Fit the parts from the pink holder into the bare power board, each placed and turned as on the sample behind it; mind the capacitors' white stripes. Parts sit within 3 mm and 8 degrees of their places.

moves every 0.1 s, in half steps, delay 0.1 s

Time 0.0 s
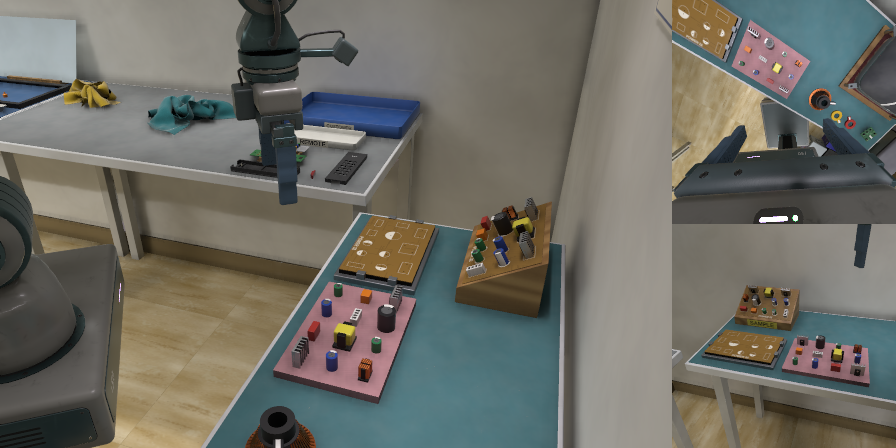C530 R482575411500600500528500404110e403485390

hold
R502504502500502500500
R504510504500504500460
R515528513500510500460
R525552525500518500461
R536578534500524500500
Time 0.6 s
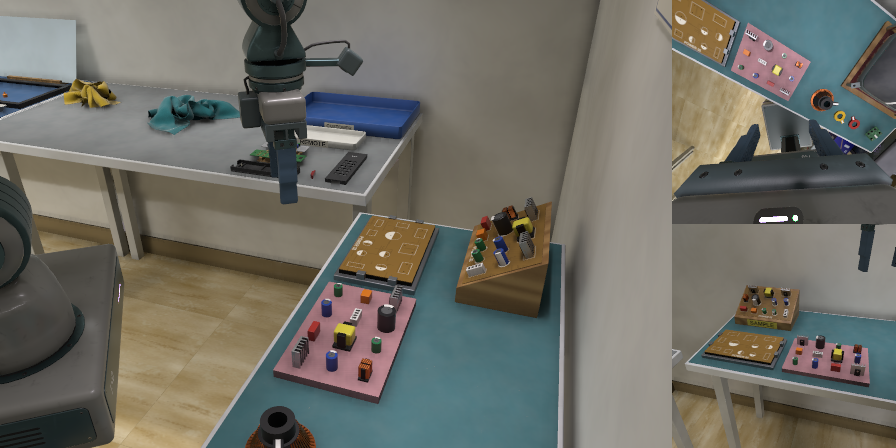C530 R484579413500600500523500403070e405485391

R540594538500528500500
R542602538500530500500
R544604540500530498500
R544604540502530498500
R542604540502530498500
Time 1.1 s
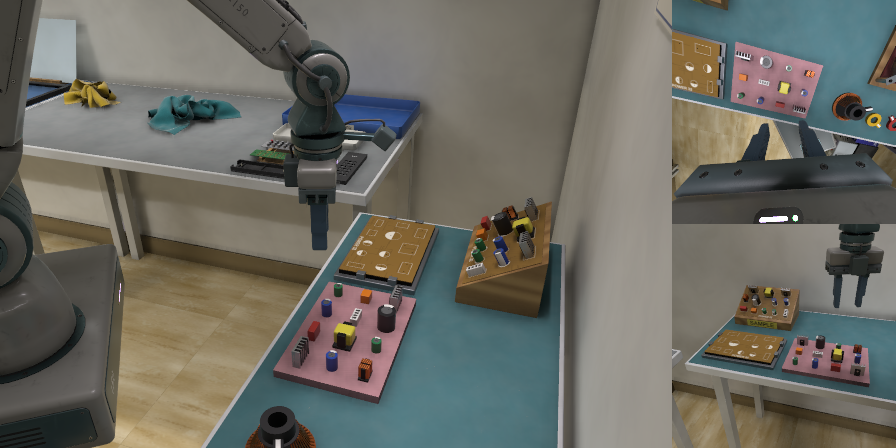C530 R496606423500600500496500400042e428491403

R542604540500530498500
R542602540500530498500
R538594532500526498500
R527582523502520500500
R517558513502512500500
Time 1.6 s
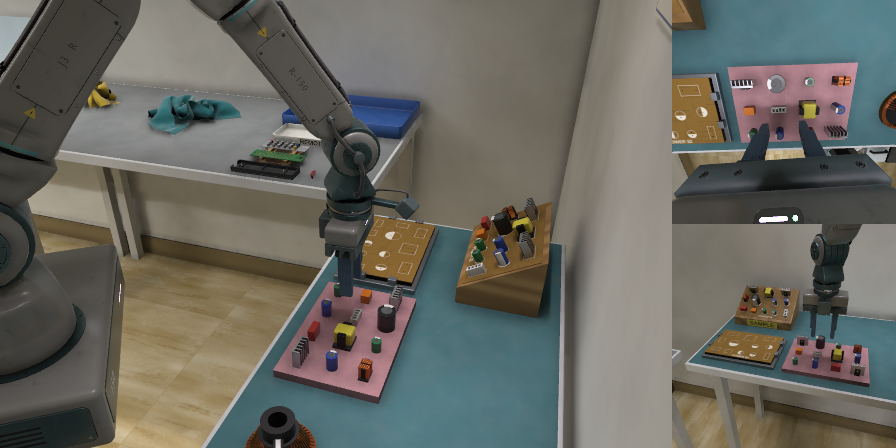C530 R506633433500600500470500405042e450506417

R506532506
R502512502
hold
hold
hold
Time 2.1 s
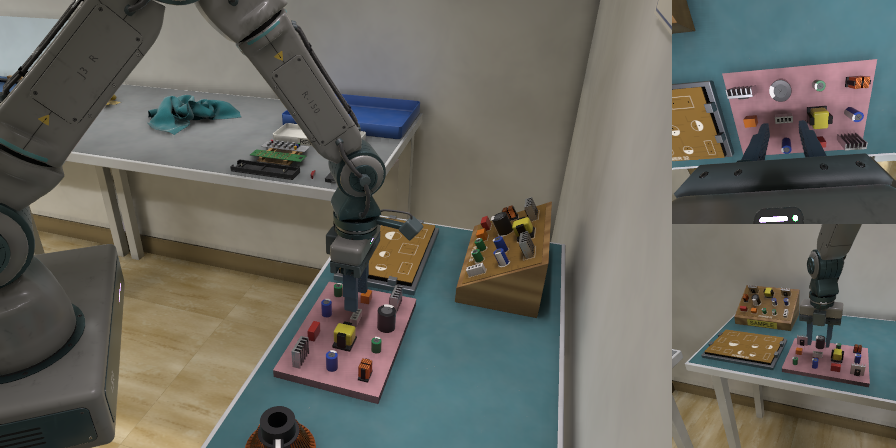C530 R508640435501600501467501406042e455512420

R498502500
R500518500
R500534502
R500540502
R500536500
R500526500
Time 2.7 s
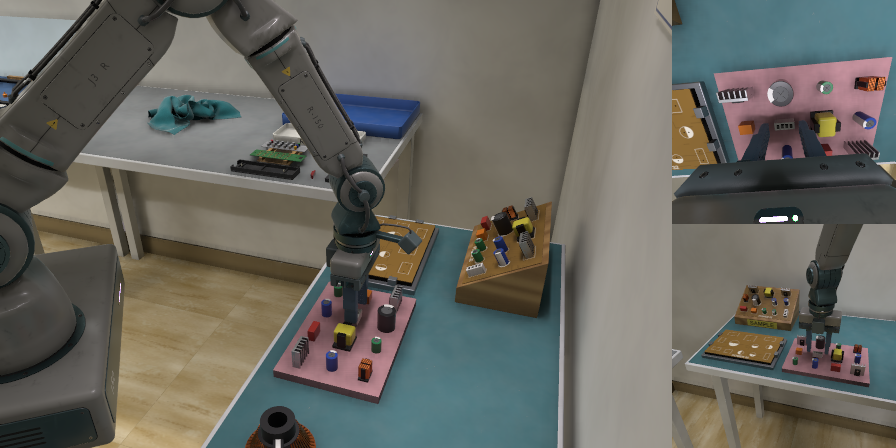C530 R508647435500600501467501406042e459515421

R500516500
hold
hold
R498500498500500500460
R498500498500500500460
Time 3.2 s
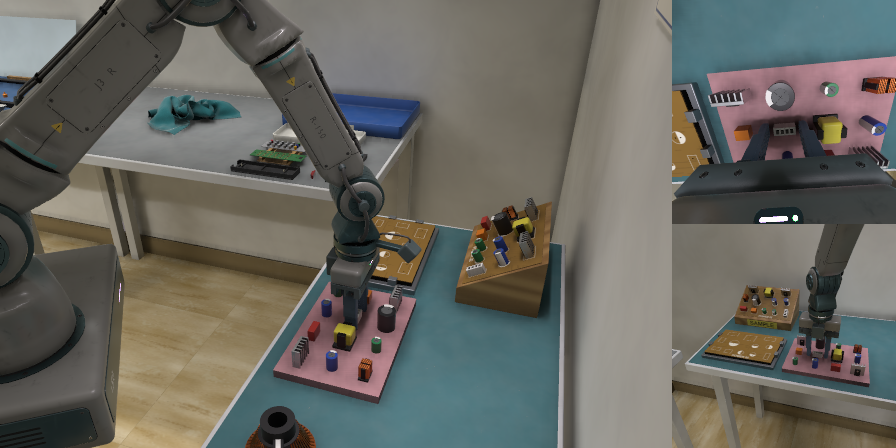C530 R508650435501600501467501406041e461518422

R500500500500500500471
hold
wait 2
R500486500
R500470500
R500446500
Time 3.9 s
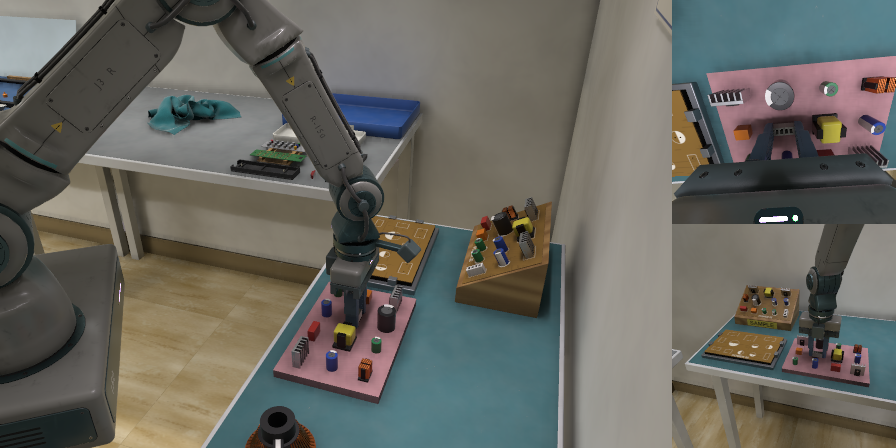C530 R508649435501600501467501406029e460517422

R500434504500496500500
R501448516500482500500
R502474530500464500500
R503494552500440500500
R502500570500420500500
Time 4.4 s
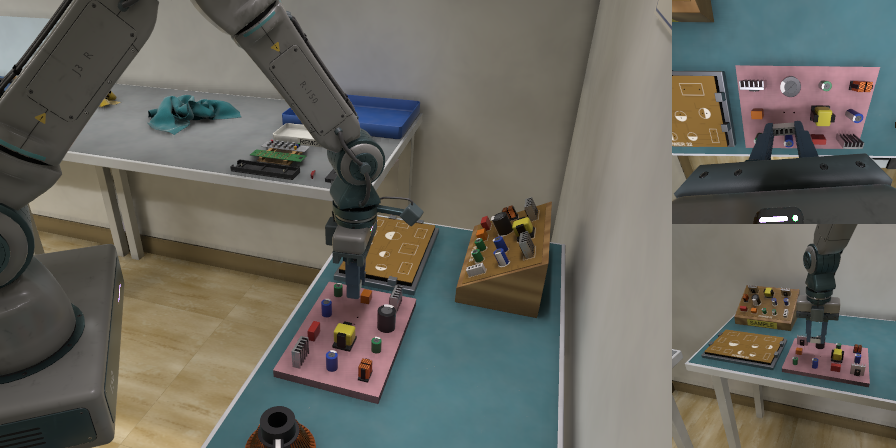C530 R508636438501600501480501402029e454510420

R502500580498408500500
R502500580500406500500
R502504580500406500500
R504508580500408500500
R502520576500414500500
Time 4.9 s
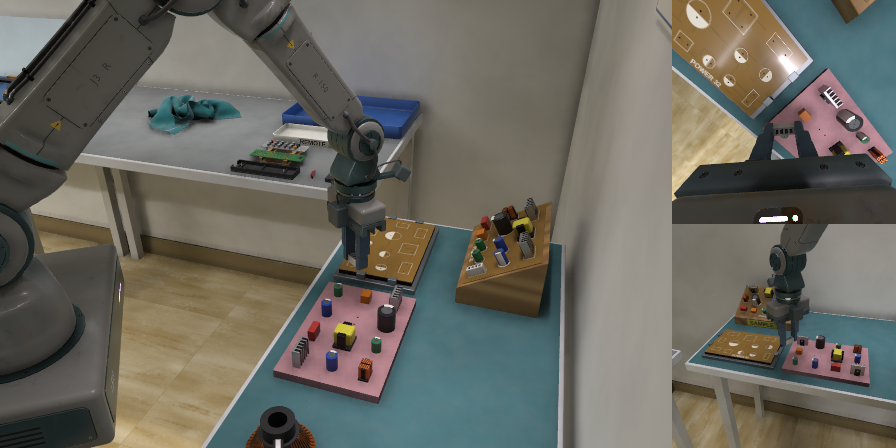C530 R508636459500600500560500420029e457515424

R501530564502426500500
R502526542502450500500
R501518520502474498500
R498508508
R498502502500498500500
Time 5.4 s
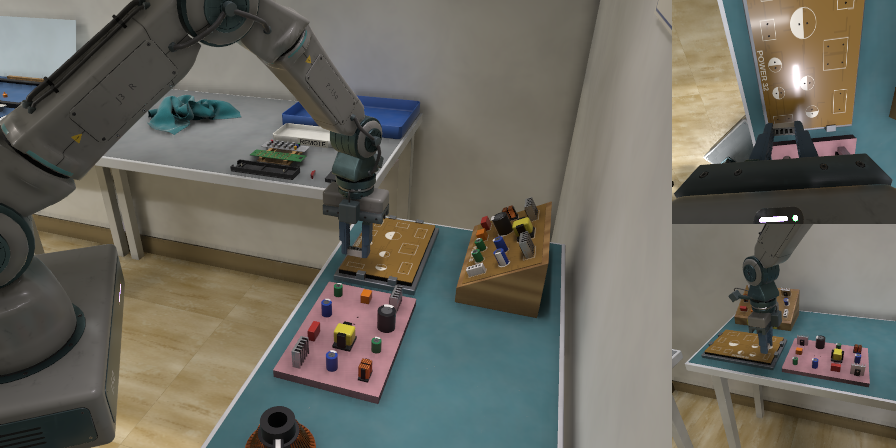C530 R508642473501600501594500465029e463523427

hold
hold
R502512498
R502524498
R502524500
